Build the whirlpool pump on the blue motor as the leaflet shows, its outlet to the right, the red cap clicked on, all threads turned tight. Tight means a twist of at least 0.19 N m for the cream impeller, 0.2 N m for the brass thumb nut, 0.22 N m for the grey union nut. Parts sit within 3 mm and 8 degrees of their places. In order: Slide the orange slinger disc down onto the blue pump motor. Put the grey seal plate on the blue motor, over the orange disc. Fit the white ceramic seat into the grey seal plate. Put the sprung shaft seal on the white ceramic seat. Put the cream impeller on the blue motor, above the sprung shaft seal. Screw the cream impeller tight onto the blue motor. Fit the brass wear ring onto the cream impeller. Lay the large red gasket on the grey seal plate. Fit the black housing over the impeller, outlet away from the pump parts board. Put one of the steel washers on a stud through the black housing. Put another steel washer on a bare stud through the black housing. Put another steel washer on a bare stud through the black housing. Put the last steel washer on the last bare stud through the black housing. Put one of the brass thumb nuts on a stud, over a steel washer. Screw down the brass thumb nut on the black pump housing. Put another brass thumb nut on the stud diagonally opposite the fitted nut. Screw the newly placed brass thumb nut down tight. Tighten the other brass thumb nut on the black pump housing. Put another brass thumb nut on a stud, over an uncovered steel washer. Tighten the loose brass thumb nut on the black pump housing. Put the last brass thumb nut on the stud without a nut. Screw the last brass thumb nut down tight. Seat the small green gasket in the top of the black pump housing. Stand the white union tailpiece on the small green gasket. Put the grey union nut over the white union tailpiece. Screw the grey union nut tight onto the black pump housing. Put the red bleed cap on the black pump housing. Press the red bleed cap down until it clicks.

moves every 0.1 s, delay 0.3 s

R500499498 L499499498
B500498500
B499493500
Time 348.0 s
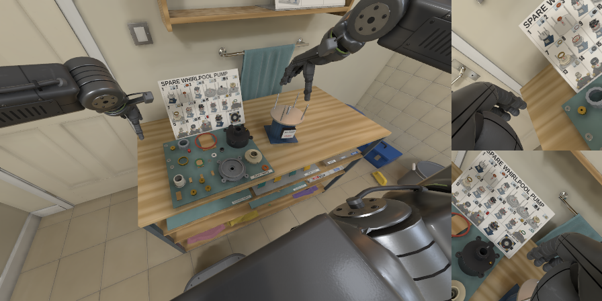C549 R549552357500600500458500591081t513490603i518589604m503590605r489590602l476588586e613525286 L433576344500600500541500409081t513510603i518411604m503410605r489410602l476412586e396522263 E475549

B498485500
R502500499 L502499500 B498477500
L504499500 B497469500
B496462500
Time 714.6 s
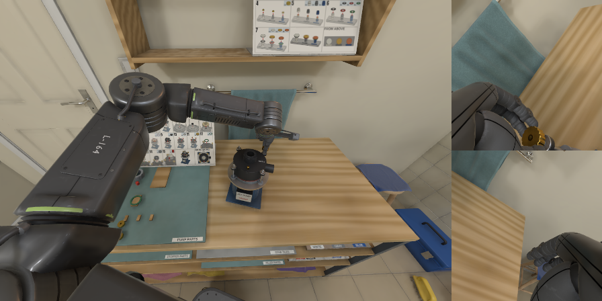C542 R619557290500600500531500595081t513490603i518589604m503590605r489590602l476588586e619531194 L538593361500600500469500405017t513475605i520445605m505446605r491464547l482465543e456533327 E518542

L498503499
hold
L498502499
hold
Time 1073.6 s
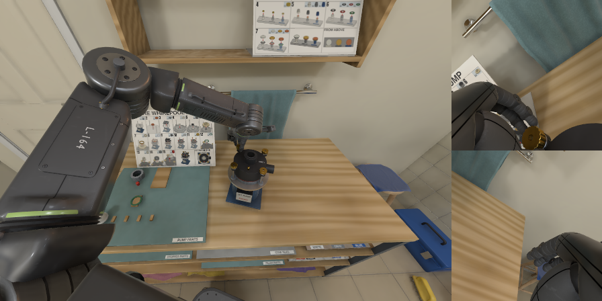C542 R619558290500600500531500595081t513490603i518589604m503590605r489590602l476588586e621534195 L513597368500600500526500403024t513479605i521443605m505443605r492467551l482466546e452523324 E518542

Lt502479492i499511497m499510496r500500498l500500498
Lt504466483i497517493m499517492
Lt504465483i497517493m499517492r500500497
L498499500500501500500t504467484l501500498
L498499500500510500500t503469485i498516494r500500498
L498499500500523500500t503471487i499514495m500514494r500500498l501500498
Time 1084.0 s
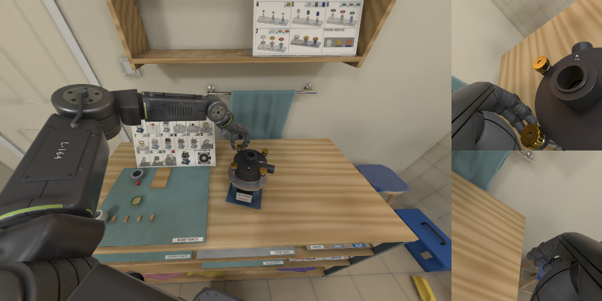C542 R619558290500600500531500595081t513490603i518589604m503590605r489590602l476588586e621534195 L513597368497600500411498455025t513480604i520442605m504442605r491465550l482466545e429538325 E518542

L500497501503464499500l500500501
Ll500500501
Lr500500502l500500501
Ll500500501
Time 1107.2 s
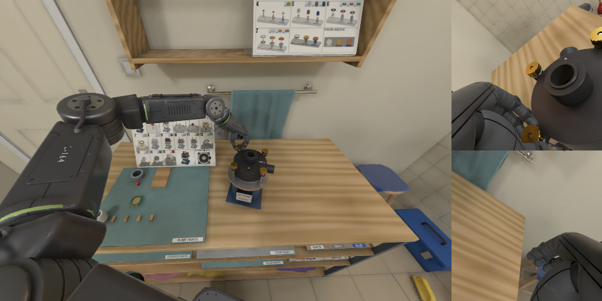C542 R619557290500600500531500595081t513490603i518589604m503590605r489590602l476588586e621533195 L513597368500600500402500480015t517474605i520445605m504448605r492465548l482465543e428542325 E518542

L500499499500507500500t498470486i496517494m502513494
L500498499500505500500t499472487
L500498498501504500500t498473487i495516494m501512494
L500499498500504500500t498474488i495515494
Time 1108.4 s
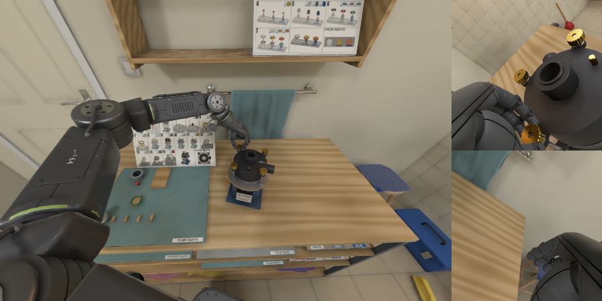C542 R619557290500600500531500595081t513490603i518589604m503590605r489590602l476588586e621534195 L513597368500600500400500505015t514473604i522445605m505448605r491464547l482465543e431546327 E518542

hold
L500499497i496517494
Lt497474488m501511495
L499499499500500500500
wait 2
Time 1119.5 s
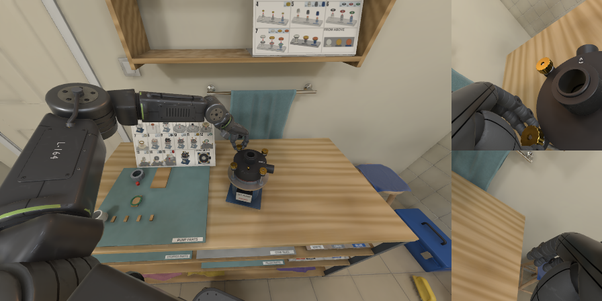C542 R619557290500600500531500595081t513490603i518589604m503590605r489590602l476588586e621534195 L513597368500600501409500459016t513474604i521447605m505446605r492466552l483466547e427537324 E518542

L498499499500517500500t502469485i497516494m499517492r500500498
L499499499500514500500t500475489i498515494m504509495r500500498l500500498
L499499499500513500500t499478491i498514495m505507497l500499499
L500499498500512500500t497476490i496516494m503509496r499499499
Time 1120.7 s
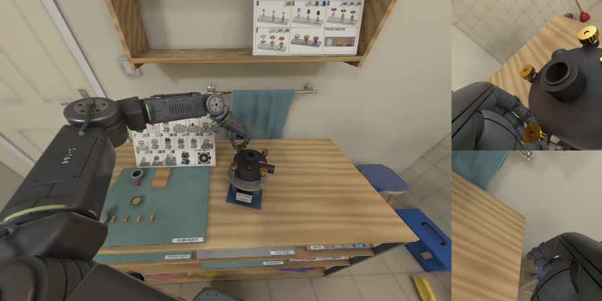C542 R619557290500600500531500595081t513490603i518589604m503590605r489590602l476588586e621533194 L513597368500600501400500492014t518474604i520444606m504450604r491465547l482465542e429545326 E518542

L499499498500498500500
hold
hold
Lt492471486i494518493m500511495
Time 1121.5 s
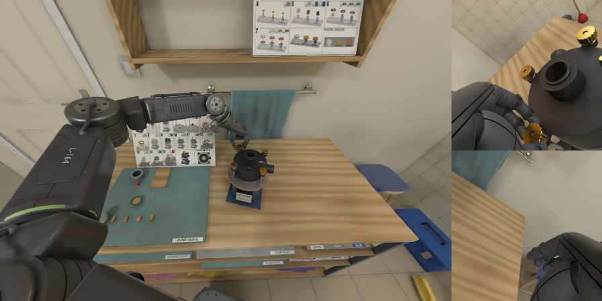C542 R619557290500600500531500595081t513490603i518589604m503590605r489590602l476588586e621534195 L513597369500600501400501493014t517474604i522445605m505449605r491464547l482465542e429544326 E518542

Lt494477490i498515495m501509496
Lt496491497i499506498m501504498
Lt500501500i499500500m500499500
Li499499500
Lt499501500i499498500m500498500
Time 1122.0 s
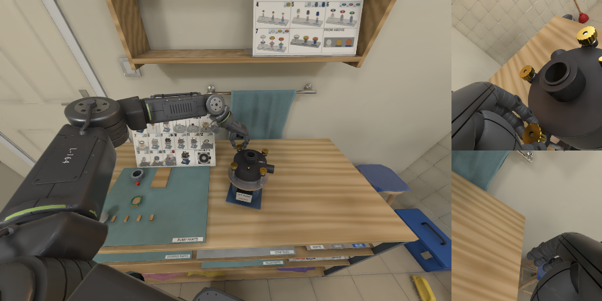C542 R619557290500600500531500595081t513490603i518589604m503590605r489590602l476588586e621534195 L513597369500600501400501492015t516474604i521445605m504449605r491464547l482465542e429545326 E518542

Lt499502500i499498500m500497500
Lt498505500i499496500m500493500r500500501l500500501
Lt497508500i499493499m501490500r500500503l500501503
Lt497506500i500495499m501491500r500501503l501503503
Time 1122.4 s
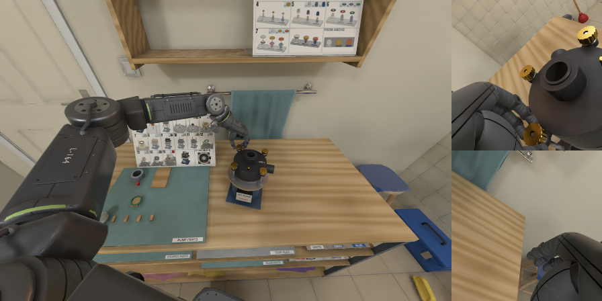C542 R619558290500600500531500595081t513490603i518589604m503590605r489590602l476588586e621534195 L513597369500600501400500493019t517476604i521442606m504447605r491464547l482465542e429545326 E518542

Lt498503500i500499500m501496500r500502506l500501503
Li500502500r500500503
Lt499500500r500500503l500500502
Lm500501500r500500502
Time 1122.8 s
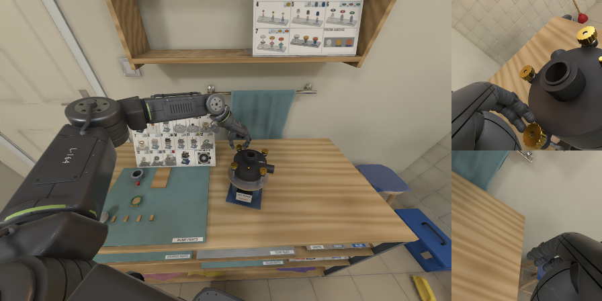C542 R619558290500600500531500595081t513490603i518589604m503590605r489590602l476588586e621534195 L513597369500600501400500493034t514483604i520436605m505438605r492465550l482467545e429545326 E518542

Lr500501503
L499499499l500500501
L499492499l500500501
L499483498l500500501
L499474498l500500501
L499470498l500500501
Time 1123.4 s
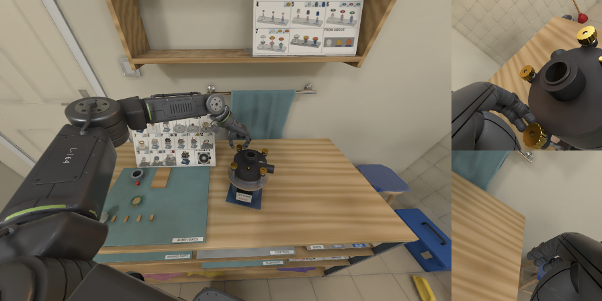C542 R619558290500600500531500595081t513490603i518589604m503590605r489590602l476588586e621534195 L513597369500600501400500493033t513483604i520438605m505438605r492466555l482467548e429545326 E518542

L499476498500501500500
L499485499l501500501
hold
hold
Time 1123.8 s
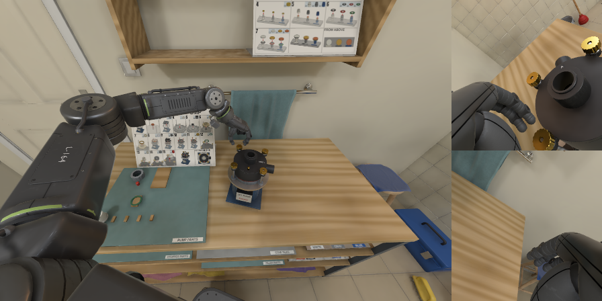C542 R619558290500600500531500595081t513490603i518589604m503590605r489590602l476588586e621534195 L513591368500600501400500493033t513483604i520438605m505438605r492466555l482467549e429542326 E518542

hold
L499499499
hold
hold
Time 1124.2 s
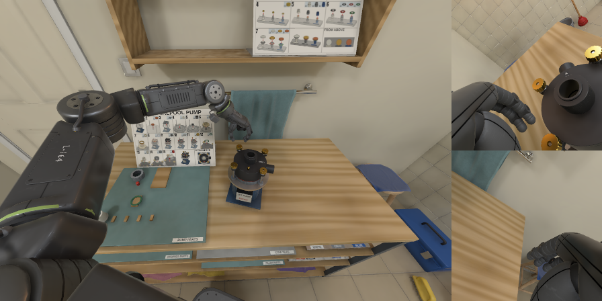C542 R619558290500600500531500595081t513490603i518589604m503590605r489590602l476588586e621534195 L513587368500600501400500494033t513483604i520438605m505438605r492466555l482467550e429541326 E518542

hold
L500499499
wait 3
L485499501500499500500t500503500i500497500m500497500
L470498504500498500500t500509500i500491500m500491500e481500494
L452499507500497500500t500512500i500488500m500487500e469501489
L439501509500497500500e462503485
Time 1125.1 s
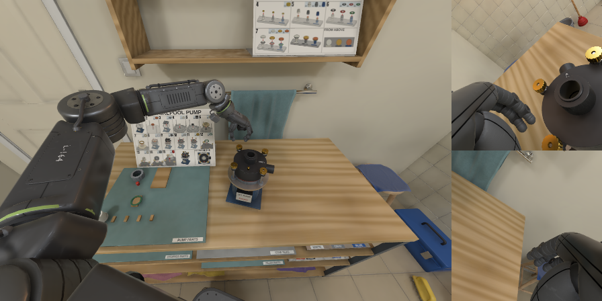C542 R619558290500600500531500595081t513490603i518589604m503590605r489590602l476588586e621534195 L513587368500600501400500494033t513483604i520438605m505438605r492466555l482467550e429541326 E518542

L431504507500497500500
L427506506500497500500
L426509502499496500500
L426511499499496500500
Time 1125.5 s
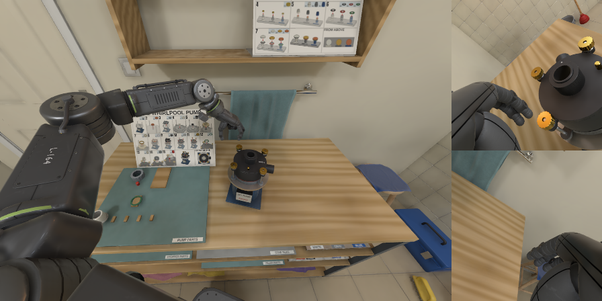C542 R619558290500600500531500595081t513490603i518589604m503590605r489590602l476588586e621534195 L502587370500600501400500491054t513493604i520427605m505427605r492466555l482467550e421541323 E518542

L426514495499496500500e458510470
L427516491500496501500
L429518488500496501500
L430521485
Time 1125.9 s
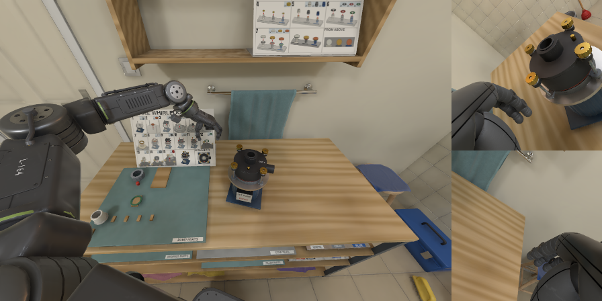C542 R619557290500600500531500595081t513490603i518589604m503590605r489590602l476588586e621534195 L480589372501600501401501488058t513495604i520426605m505425605r492466555l482467550e407545316 E518542

L431524482499497500500
L433525479499496500500
L435527476499496500500
L437529473500496501500
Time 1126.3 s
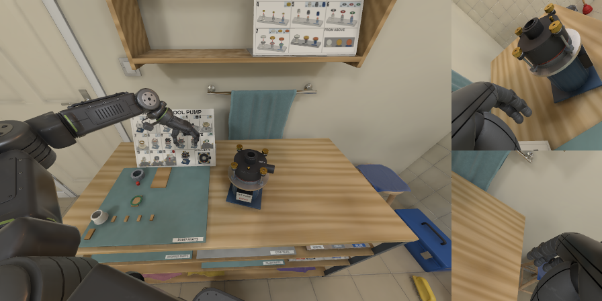C542 R619557290500600500531500595081t513490603i518589604m503590605r489590602l476588586e621534195 L458595369501600501401501483058t513495604i520426605m505425605r492466555l482467550e395548305 E518542

L440532471500496501500
L442534468500496501500
L445536466
L447538464499497500500
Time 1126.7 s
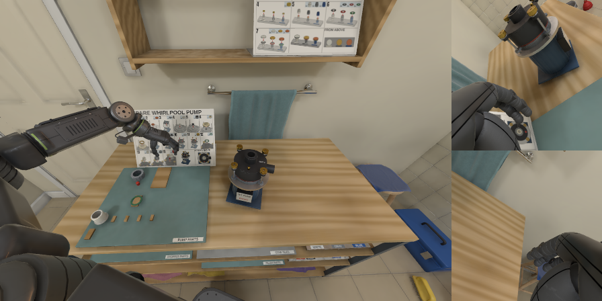C542 R619557290500600500531500595081t513490603i518589604m503590605r489590602l476588586e621534195 L438603363501600500402501479058t513495604i520426605m505425605r492466555l482467550e385553293 E518542

L450540463500497500500
L453541462499496500500
L459539464500496501500e492505468
L465537467e495507475
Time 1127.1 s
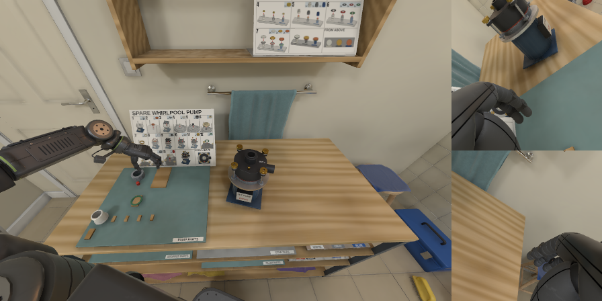C542 R619557290500600500531500595081t513490603i518589604m503590605r489590602l476588586e621534196 L421614353501600501403501476058t513495604i520426605m505425605r492466555l482467550e379555280 E518542

L475534475500498501500e496504484
L484530483e499502494
L491522490e500500500
Le501502501
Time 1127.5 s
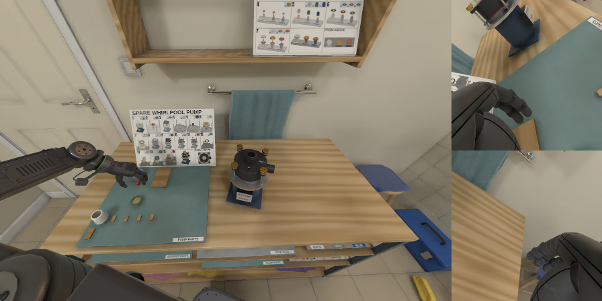C542 R619557290500600500531500595081t513490603i518589604m503590605r489590602l476588586e621533196 L407626343500600500404501472058t513495604i520426605m505425605r492466555l482467550e376556270 E518542

hold
hold
hold
hold
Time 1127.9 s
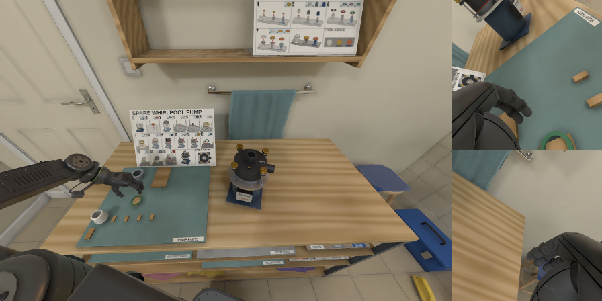C542 R619557290500600500531500595081t513490603i518589604m503590605r489590602l476588586e621533196 L403634338500600500404500471058t513495604i520426605m505425605r492466555l482467550e376557269 E518542

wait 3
L501499499
hold
hold
L501499499
hold
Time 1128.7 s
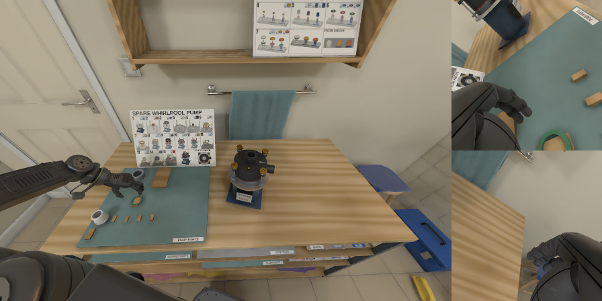C542 R619558290500600500531500595081t513490603i518589604m503590605r489590602l476588586e621534196 L403635338500600500404500471058t513495604i520426605m505425605r492466555l482467550e376558269 E518542

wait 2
L500509500
L500519500
L500528500
L500530500500499500500
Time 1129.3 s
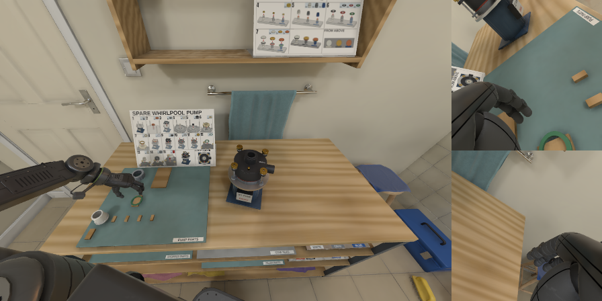C542 R619558290500600500531500595081t513490603i518589604m503590605r489590602l476588586e621534196 L403635338500600500404500471058t513495604i520426605m505425605r492466555l482467550e376558269 E518542

L500526500
L499521499
L499513499
hold
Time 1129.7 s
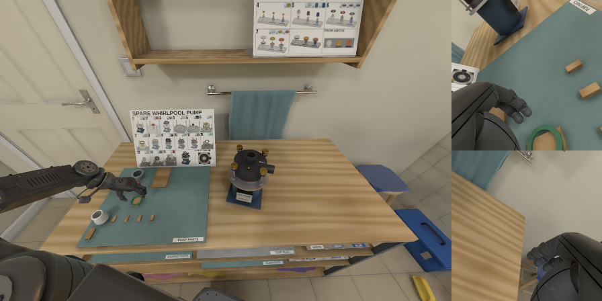C542 R619558290500600500531500595081t513490603i518589604m503590605r489590602l476588586e621534196 L403643339500600500404500471058t513495604i520426605m505425605r492466555l482467550e377558273 E518542

hold
hold
hold
Lt500495500i500504500m500503500
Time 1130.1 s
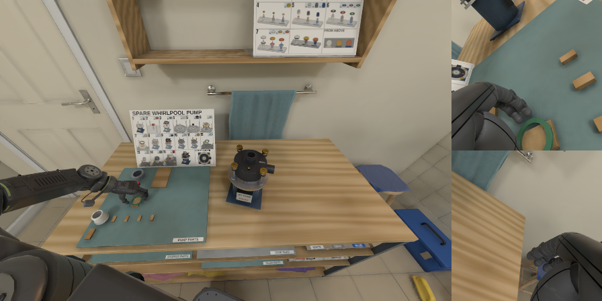C542 R619558290500600500531500595081t513490603i518589604m503590605r489590602l476588586e621534196 L403648339500600500404500471058t513495604i520426605m505425605r492466555l482467550e378558277 E518542

Lt500493500i500506500m500505500
Li500506500
Lt500494500i500506500m500505500
Li500505500m500505500
Lt500496500i500505500m500505500
Lt500501500i500499500m500505500
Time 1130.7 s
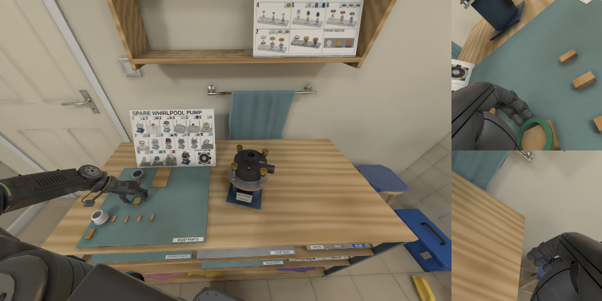C542 R619558290500600500531500595081t513490603i518589604m503590605r489590602l476588586e621534196 L403648339500600500404500471046t513489604i520432605m505430605r492466555l482467550e378558277 E518542

Li500500501m501500500
Lt500495500i500502500m500501500r500500499
Lt500488499i500505499m500502499r500500497l500500498
Lt500489499m500503499
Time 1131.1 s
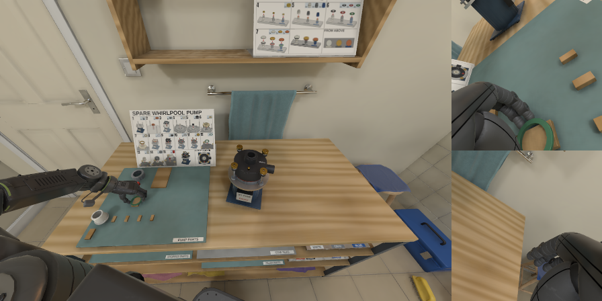C542 R619558290500600500531500595081t513490603i518589604m503590605r489590602l476588586e621534196 L403648339500600500404500471044t513490604i520433605m505434605r492466555l482467550e378558277 E518542

Lt501490499i499505499m500504499
Li499506500m500505500r500500498l501500498
Lr500500498
Lr500500498l501500498
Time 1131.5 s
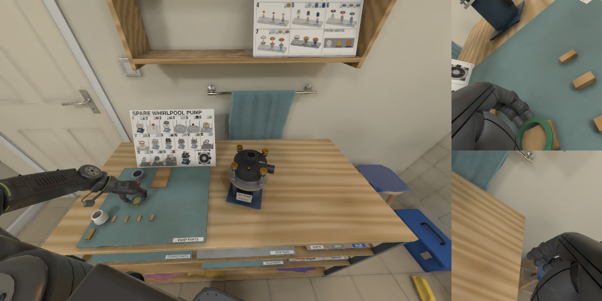C542 R619558290500600500531500595081t513490603i518589604m503590605r489590602l476588586e621534196 L403648339500600500404500471041t512487604i520434605m505433605r492466553l482467548e378558277 E518542

hold
Lm500504499r500500498l500500498
L501497499
L503486501
L507472504500499500500r500499498l500499499
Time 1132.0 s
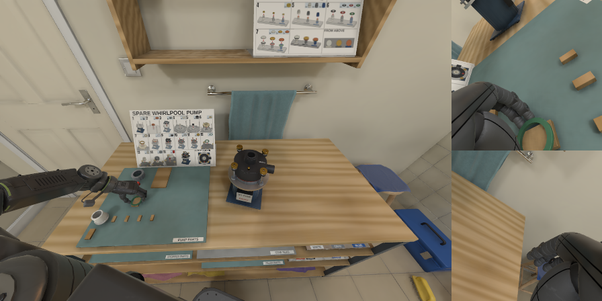C542 R619558290500600500531500595081t513490603i518589604m503590605r489590602l476588586e621534196 L403648339500600500404500471041t513488604i520434605m505434605r492467551l483467546e378558277 E518542

L517459512500497500500
L528451520500496500500
L538449527500494500500
L544448530500493500500
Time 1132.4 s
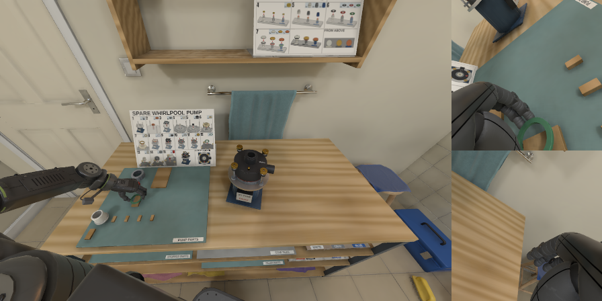C542 R619558290500600500531500595081t513490603i518589604m503590605r489590602l476588586e621534196 L405643340500600500405500470041t513488604i520434605m505434605r492466549l482466544e378558275 E518542

L549449531500493499500
L552451529500492499500r500499499l500499499
L555452527501492499500
L557454525501492500500
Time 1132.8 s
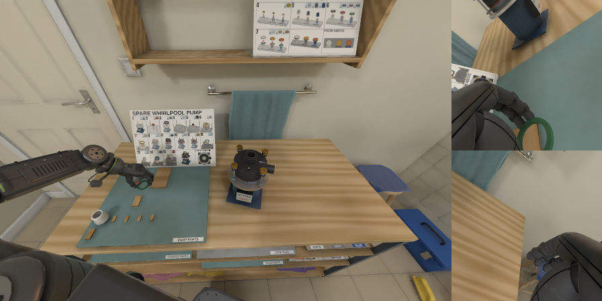C542 R619558290500600500531500595081t513490603i518589604m503590605r489590602l476588586e621534196 L416628348500600500407500464041t513488604i520434605m505434605r492466548l482466544e377557275 E518542

L560456523501492500500
L562458520500492500500
L564461517500492499500
L566462515500492499500
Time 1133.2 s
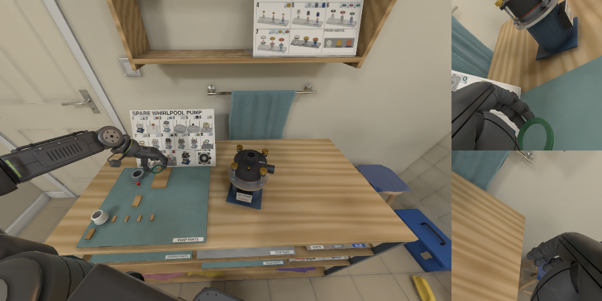C542 R619558290500600500531500595081t513490603i518589604m503590605r489590602l476588586e621534196 L432613356500600500410500457041t513488604i520434606m505434605r492465547l482465543e380555282 E518542

L568465511501492499500
L570468508501491499500
L571470505501491499500e532482539
L572473502501491499500
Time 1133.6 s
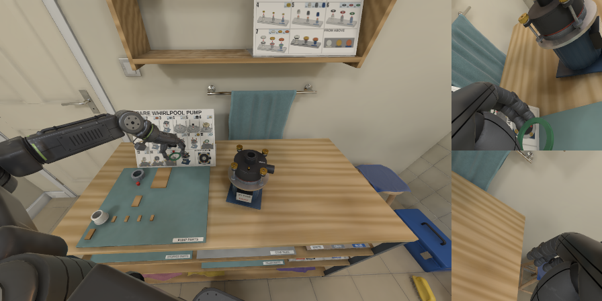C542 R619558290500600500531500595081t513490603i518589604m503590605r489590602l476588586e621534195 L452602362500600499414499450041t513488604i520434606m505434605r492465547l482465543e385553292 E518542

L573475498501492500500
L574477494500492500500
L574480490500492500500
L574483487500491499500
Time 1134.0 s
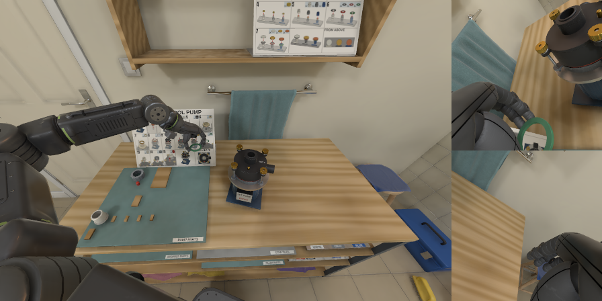C542 R619557290500600500531500595081t513490603i518589604m503590605r489590602l476588586e621534195 L474592364500600500419500442041t513488604i520434606m505434605r492465547l482465543e394548304 E518542

L573487483501491499500e553480530
L572489479501491499500e556480527
L566492477501492499500e553482522
L559496477501493499500e551487518
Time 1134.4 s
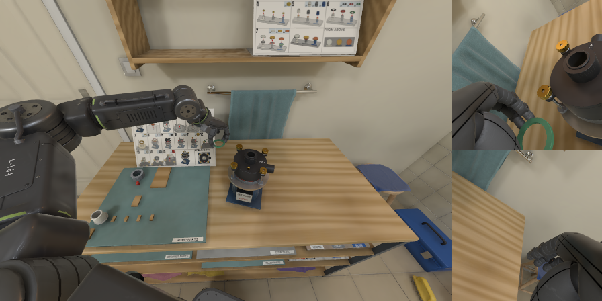C542 R619557290500600500531500595081t513490603i518589604m503590605r489590602l476588586e621534195 L496586362499600499424499435041t513488604i520434606m505434605r492465547l482465543e408542316 E518542

L545504481500495499500
L531511486500497499500
L517511491
hold
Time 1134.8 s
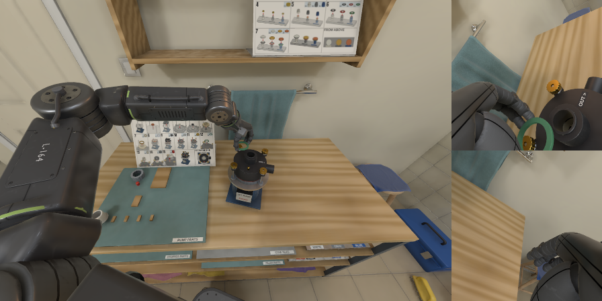C542 R619558290500600500531500595081t513490603i518589604m503590605r489590602l476588586e621534195 L516584355500600500430500428041t513488604i520434606m505434605r492465547l482465543e424536323 E518542

L502503498
hold
hold
hold
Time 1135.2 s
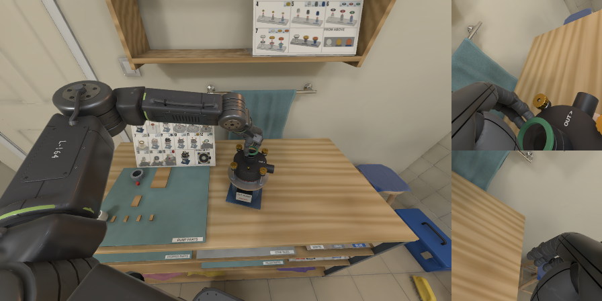C542 R619557290500600500531500595081t513490603i518589604m503590605r489590602l476588586e621534195 L523587353500600500431500427041t513488604i520434606m505434605r492465547l482465543e431536325 E518542

hold
hold
L497499499
hold
L497500499
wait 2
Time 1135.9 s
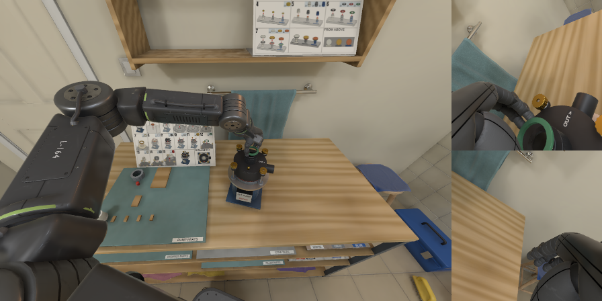C542 R619557290500600500531500595081t513490603i518589604m503590605r489590602l476588586e621534195 L523587353500600500431500427041t513488604i520434606m505434605r492465547l482465543e431536326 E518542

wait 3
L499502499
L499504500
L499506499
L499506500
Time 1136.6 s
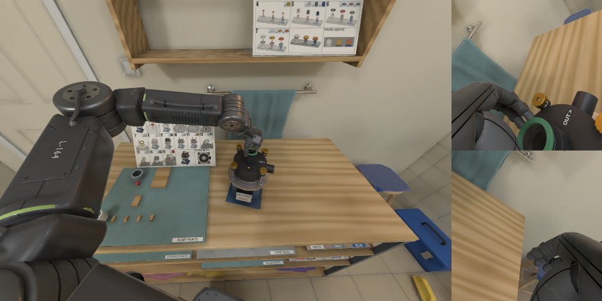C542 R619557290500600500531500595081t513490603i518589604m503590605r489590602l476588586e621534195 L522588353500600500431500427041t513488604i520434606m505434605r492465547l482465543e431537326 E518542

L499506499
L499505499
L499504499
L498503499
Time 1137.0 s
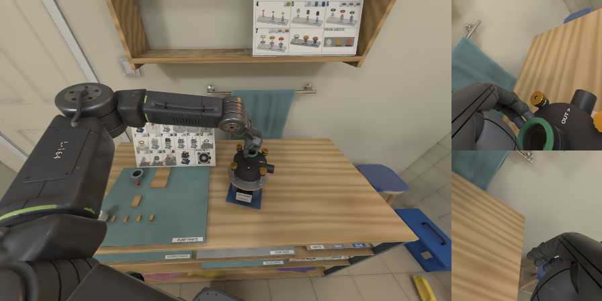C542 R619557290500600500531500595081t513490603i518589604m503590605r489590602l476588586e621534195 L523589353500600500431500427041t513488604i520434606m505434605r492465547l482465543e431537326 E518542

L498503499500499500500
L498503499
hold
L499502500
